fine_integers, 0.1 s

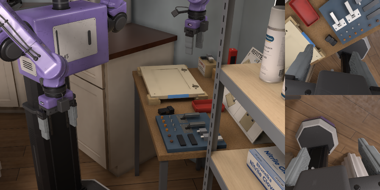R 340 -250 981, 0 0 -100, -1 -100 0, 94. L 434 344 1124, -3 5 -100, 9 -99 -5, 71. Base. Camera 1145 -757 1548, -60 67 -44, 74 67 1
34026,-25049,98071,-31399,105,35,9400,43357,34430,112425,-30866,-1471,429,7092,0,0,0

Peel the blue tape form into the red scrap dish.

34050,-25027,98059,-31402,105,41,9400,40556,36864,106696,-29362,-4204,1191,6642,-19,0,-6
